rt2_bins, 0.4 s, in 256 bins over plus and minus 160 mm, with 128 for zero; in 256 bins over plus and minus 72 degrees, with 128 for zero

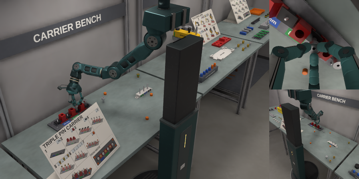R 527 267 88, 0 0 -100, 26 -97 0, 14, tips 0 -15 152, 13 8 152, -14 8 152. Base. Camera -882 1165 1174, 59 -62 -52, -73 -69 -1

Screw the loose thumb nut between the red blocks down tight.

0 128 128 126 127 128 45 231 128 128 128 128 128 128 128 128 128 128 128 128
